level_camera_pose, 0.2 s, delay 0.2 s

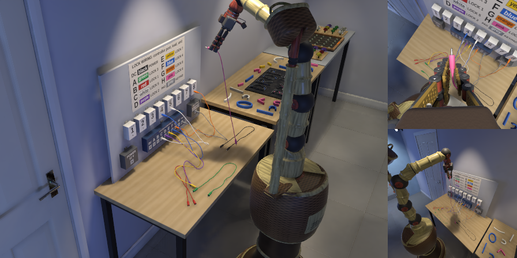R 111 732 1936, -44 90 -2, -4 0 100, 11. Base. Camera 1453, 1 54 84, 100 -1 0
R528683734456590498496500600011 B500500500

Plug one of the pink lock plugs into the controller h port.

R545692751459591501502500600000
